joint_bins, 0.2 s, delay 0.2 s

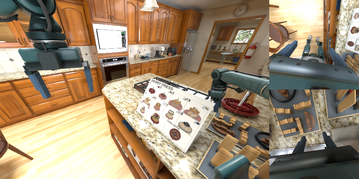R joints 118 76 -125 62 90 -99 142, 365 -647 166, -26 -9 -96, -36 93 1, 57. L joints 136 25 -105 90 -49 97 -118, 408 85 394, 0 0 -100, 0 -100 0, 110. Torso joints 489. Base. Camera 116 -29 529, 83 -28 -48, -31 -95 0

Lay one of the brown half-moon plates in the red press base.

107 125 130 118 133 141 124 88 128 128 128 128 128 128 128 255 128 128 128 128
